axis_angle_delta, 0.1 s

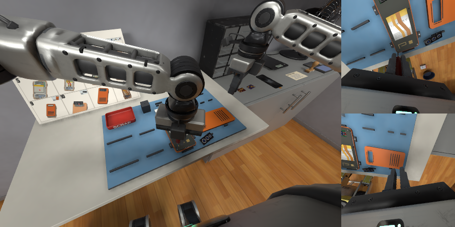R 407 -328 140, 0 0 -100, 50 -86 0, 11. L 296 -91 79, 1 0 -100, -44 -90 0, 12. Base. Head -15 47. Camera 117 -20 405, 65 -17 -74, -26 -97 0

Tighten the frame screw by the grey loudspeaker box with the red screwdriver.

right position: 0.0 0.0 0.0
left position: -0.1 0.1 -0.2; rotation: 0.00 0.01 -1.00 27.8; gripper: 0.0
base: 0.0 0.0 0.0
head: -0.1 0.0
